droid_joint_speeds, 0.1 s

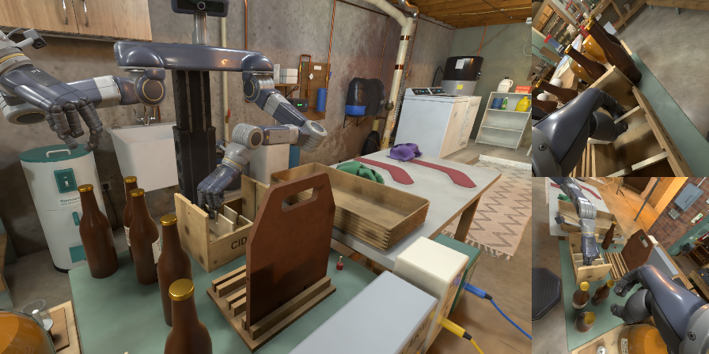R joints 75 87 -58 73 114 -104 -44, 430 -392 333, -14 10 -98, 57 82 0, 20, tips 15 29 125, 24 65 126, 6 64 125, -10 40 66, -22 39 59. L joints 12 60 -83 90 61 -57 -5, 408 -130 98, 3 -3 -100, -20 98 -3, 1, tips 15 -39 124, 24 -55 125, 6 -55 125, -10 -43 56, -22 -42 51. Torso joints 591. Base. Camera 1034 -359 463, -78 51 -36, 53 85 3

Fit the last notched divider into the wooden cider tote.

[0.00, 0.00, 0.00, 0.00, 0.00, 0.00, 0.00, 0.79, 0.000, 0.000, 0.000, 0.000, 0.000, 0.000, 0.000, 0.000, 0.000, 0.000, 0.000, 0.000, 0.000, 0.000, 0.000, 0.02, -0.18, -0.10, -0.13, -0.11, 0.17, -0.12, 1.00, 0.000, 0.000, 0.000, 0.000, 0.000, 0.000, 0.000, 0.000, 0.000, 0.000, 0.000, 0.000, 0.000, 0.000, 0.000, 0.000, 0.000, 0.000, 0.00]
